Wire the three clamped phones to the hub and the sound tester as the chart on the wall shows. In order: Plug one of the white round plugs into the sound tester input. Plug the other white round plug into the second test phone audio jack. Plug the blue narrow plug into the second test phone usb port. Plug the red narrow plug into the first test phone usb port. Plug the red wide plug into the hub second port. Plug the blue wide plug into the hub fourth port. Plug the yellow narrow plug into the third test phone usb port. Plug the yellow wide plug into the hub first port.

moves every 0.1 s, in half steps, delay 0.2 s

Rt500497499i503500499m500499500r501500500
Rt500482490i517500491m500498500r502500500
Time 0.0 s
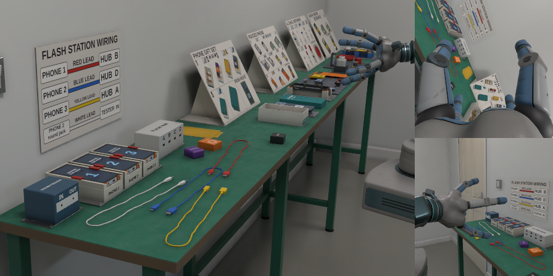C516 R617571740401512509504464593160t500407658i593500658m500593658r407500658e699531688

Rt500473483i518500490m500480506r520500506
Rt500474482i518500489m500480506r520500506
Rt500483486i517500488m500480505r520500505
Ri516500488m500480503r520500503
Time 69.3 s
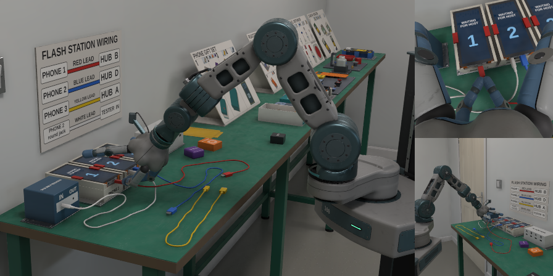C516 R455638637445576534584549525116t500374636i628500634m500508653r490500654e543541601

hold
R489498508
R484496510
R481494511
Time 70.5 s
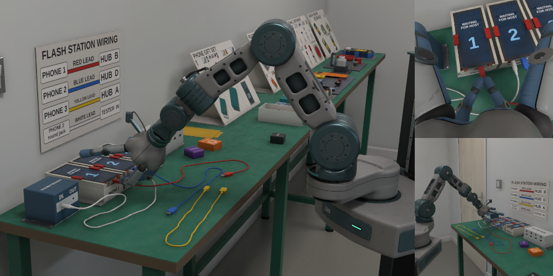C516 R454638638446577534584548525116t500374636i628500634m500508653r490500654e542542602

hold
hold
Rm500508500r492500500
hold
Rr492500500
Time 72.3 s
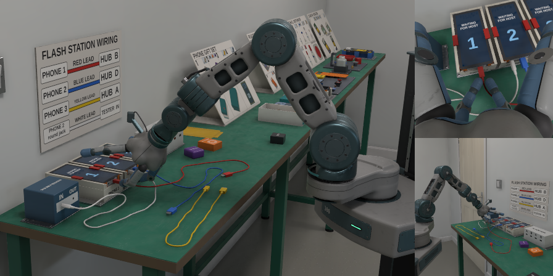C516 R454638638445576534584549525125t500374636i628500634m500518657r483500657e543541601

R545458505500486500500r499500500
R561458518501476498500r499500499
R572468530501468498500r500500499
R577482539501464498500
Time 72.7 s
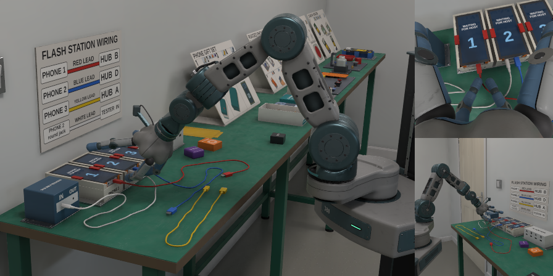C516 R459632638443576532582549529125t500374636i628500634m500518657r482500659e550537601

R577490546500462500500
R575496550498462499500
R574498554499462497500
R571502554499462497500e506500546
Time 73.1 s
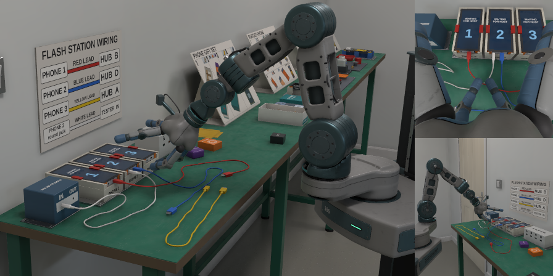C516 R475627645438576519573548549125t500374636i628500634m500518657r482500658e564532607

R570504556500460500500e497504559
R571504559500460500500e496504574
R570506565500460500500e495508588
R570510565498460499500
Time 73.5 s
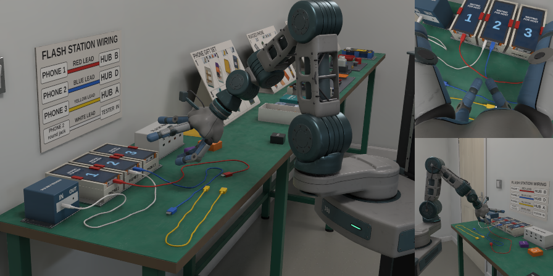C516 R489627655435576502557547567125t500374636i628500634m500518657r482500658e566531616

R569512562498460499500
R568514564500462500500
R565514565500462500500
R565516562500462500500
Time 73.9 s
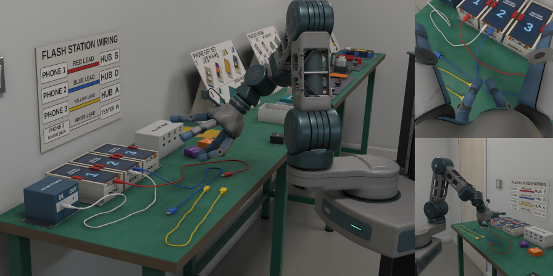C516 R506629669438576482533546582125t500374636i628500634m500518657r482500658e567534639

R563520562500462500500
R561526561500464500500
R558532559500468500500
R547534549500476500500
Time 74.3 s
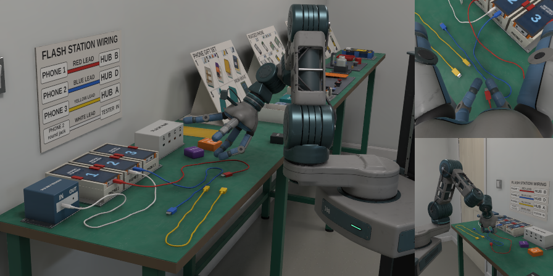C516 R517632680444576469513546588125t500374636i628500634m500518657r482500658e569537654

R535534536501486498500
R523528521
R511520510
R504510505
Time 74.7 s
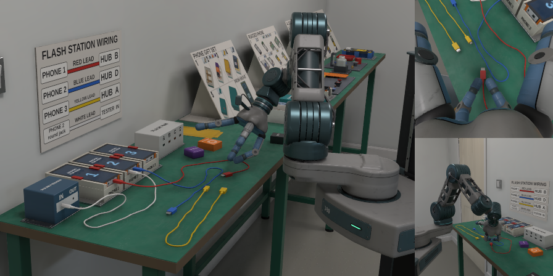C516 R528639690450576459496545589125t500374636i628500634m500518657r482500658e572544670

hold
R500500500500500500500
hold
hold
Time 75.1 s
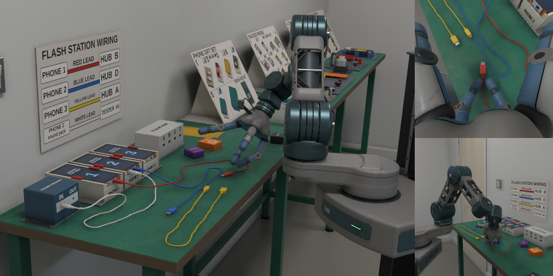C516 R529641691451577459496545589125t500374636i628500634m500518657r482500658e573545672

R497504496
R495512493
R492520489
R490526488
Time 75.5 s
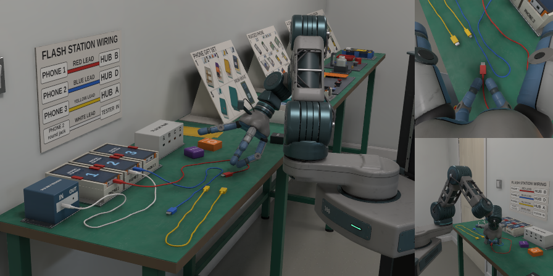C516 R529642691451577459496545589125t500374636i628500634m500518657r482500658e573545672

R492528489
R495524493
R496516498
R498512499m500502502r497500501
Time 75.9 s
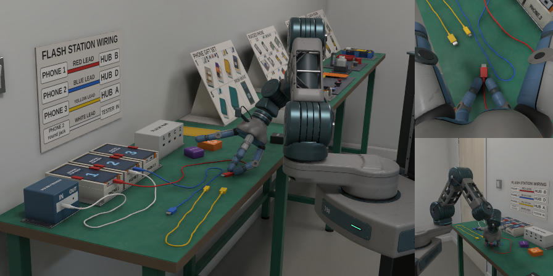C516 R527648689450576459496545589124t500374636i628500634m500517656r484500657e572547673

Rm500505504r494500503
R498508499m500507505r489500505
Rm500511505r485500506
Rm500515506r482500506
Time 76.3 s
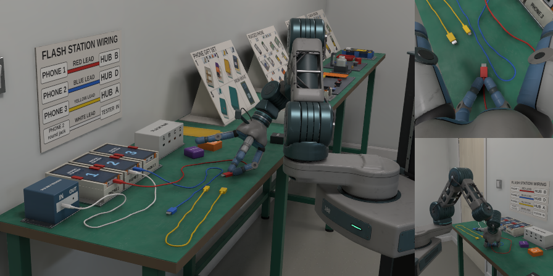C516 R527648689450577459496545589121t500374636i628500634m500513656r486500656e572548673

Rm500518506r481500506
Rm500483490r517500490
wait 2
Rm499491495r511500494
Rm499491495
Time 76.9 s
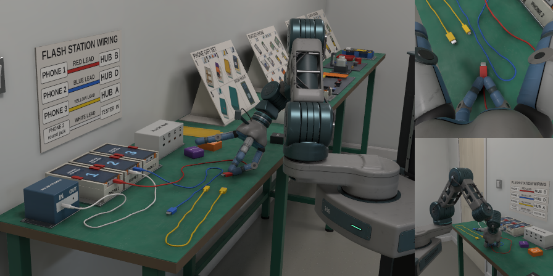C516 R527649689450577459496545589116t500374636i628500634m500509653r491500653e571548673

Rm499491495
Rm499491495r511500493
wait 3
R500490500500502500500
R497478501501506498500
R495458506502516496500
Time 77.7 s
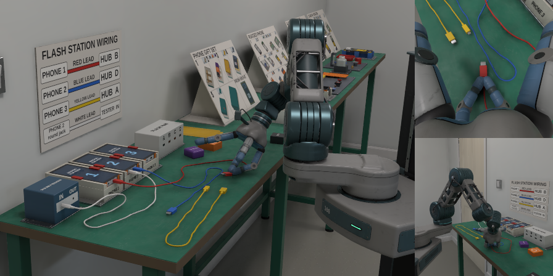C516 R527649689450577459496545589116t500374636i628500634m500509654r491500653e571548673

R492444512502526496500
R487440520503532495500
R481444528504536493500
R473452535504538493500
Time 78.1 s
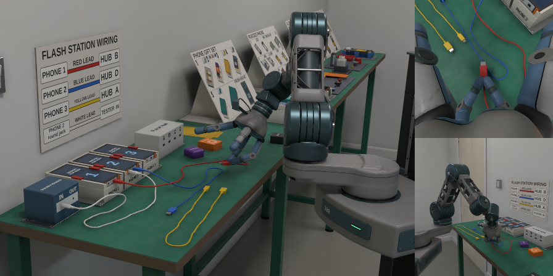C516 R526640691447578467510544589116t500374636i628500634m500509654r491500653e572543667

R468460540503538495500
R466472545503536495500
R461482550502536492500
R458490551502536492500
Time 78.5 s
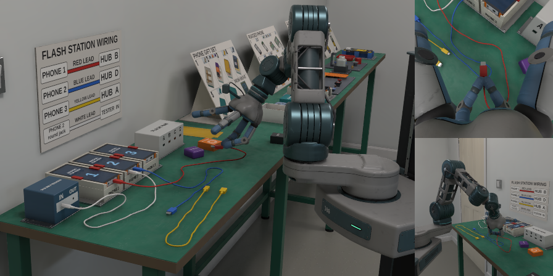C516 R519630700445582486539540583116t500374636i628500634m500509654r491500653e569537657

R457496550504536493500
R457504550501536494500
R455510549501538494500
R454516546502538492500
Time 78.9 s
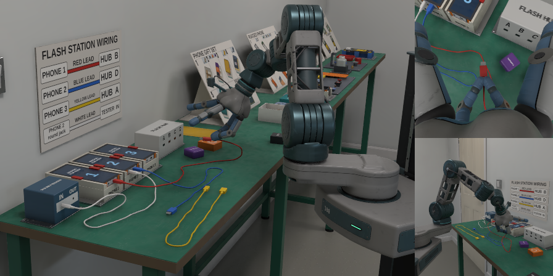C516 R511629710448585498559538572116t500374636i628500634m500509654r491500653e566537656

R453520543502536492500
R452524541499536493500
R452530536499534493500
R457530527501524494500
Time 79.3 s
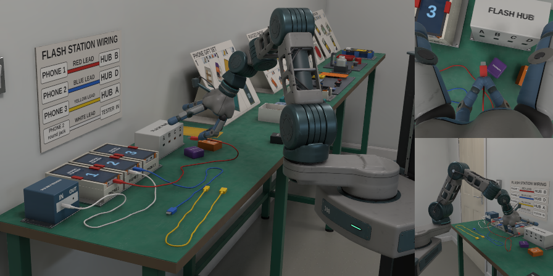C516 R502632720454588511577534553116t500374636i628500634m500509654r491500653e560539657

R465528520502514496500
R479520514
R489512508
hold
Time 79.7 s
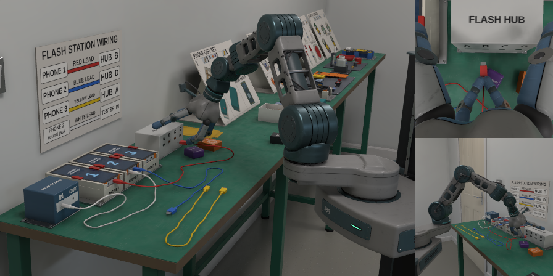C516 R494638725459590517586532540116t500374636i628500634m500509654r491500653e553544661

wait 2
R500500500
hold
R497500501500502500500
R493500505501504503500
R485500508502506505500
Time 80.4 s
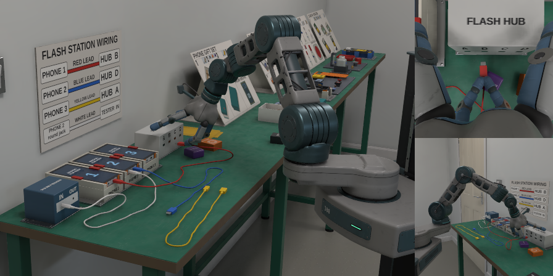C516 R493639726459589517586532540116t500374636i628500634m500509654r491500653e551545662

R478502511504506506500
R474500511504506506500
R478498509
R483498507
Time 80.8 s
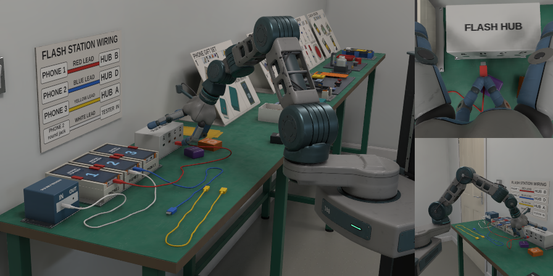C516 R490639728457588520586534538116t500374636i628500634m500509654r491500653e550546662

R490498506
R491496504
hold
hold
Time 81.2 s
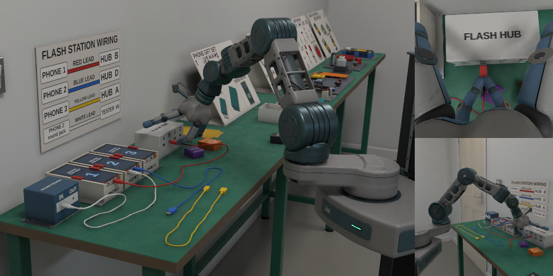C516 R487639729456587521587535536116t500374636i628500634m500509654r490500653e549547663

hold
R488498505
R486498506
R483496507
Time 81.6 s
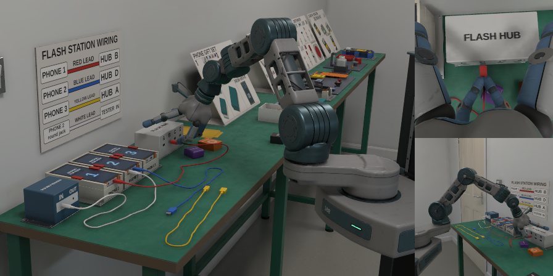C516 R486639729456588521587534536116t500374636i628500634m500509654r490500653e549547663

R480496508
hold
hold
hold
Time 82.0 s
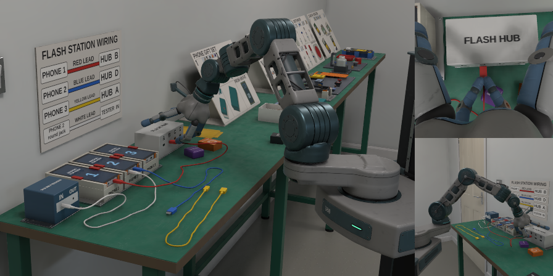C516 R485638730457588521587534536116t500374636i628500634m500509654r489500654e548547664

R495500502
R498500499
R504502497
hold
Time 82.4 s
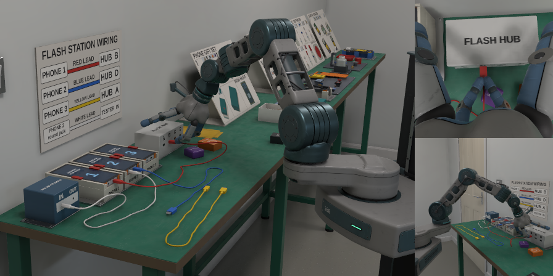C516 R485638730456587521587534536116t500374636i628500634m500509654r490500654e548547664

hold
R504500497
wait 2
Rm500508500r492500500
hold
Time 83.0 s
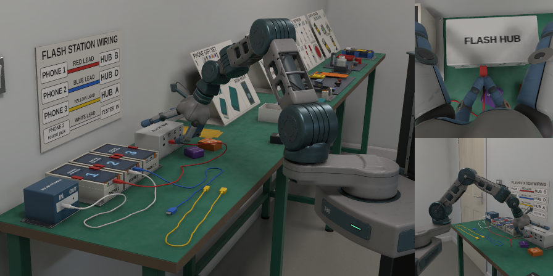C516 R485639730456587522586535537116t500374636i628500634m500509654r490500653e549547663

Rm500508500r492500500
Rm500509501r492500500
Rm500505503r497500502
Rm500502503r500500503
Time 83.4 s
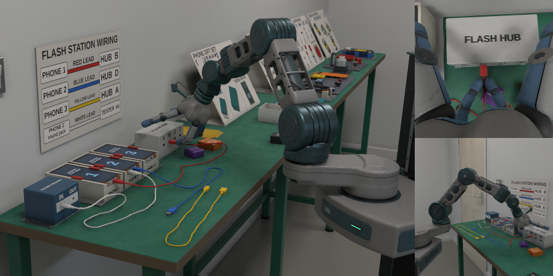C516 R486639729456587521586535537123t500374636i628500634m500516654r483500653e549547663

Rm500498502r504500502
Rm500498502r502500502
Rr501500502
hold
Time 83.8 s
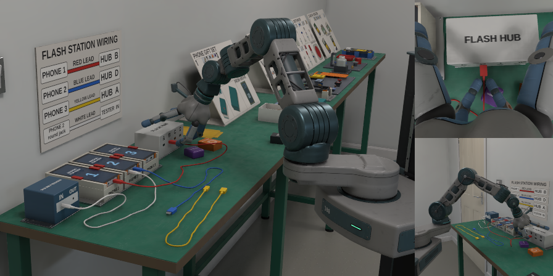C516 R486639729456587521586535537126t500374636i628500634m500518657r483500656e549547663

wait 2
R505488496
R511476488500498500500
R522462471500490500500
R528458454501480503500
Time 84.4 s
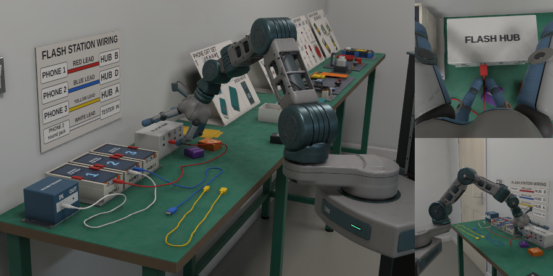C516 R486637729456587521586535537125t500374636i628500634m500518658r482500657e549546663

R527462439500472504500
R521474428500466504500
R515486422501462503500
R512492421501460503500
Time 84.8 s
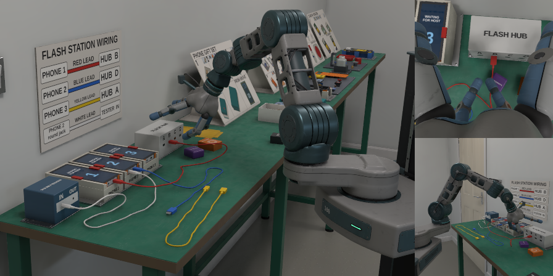C516 R491629719451586515579536549125t500374636i628500634m500518658r482500657e555541656

R509496417498460504500
R505498415497460505500
R503500416498460504500
R502502418498460504500
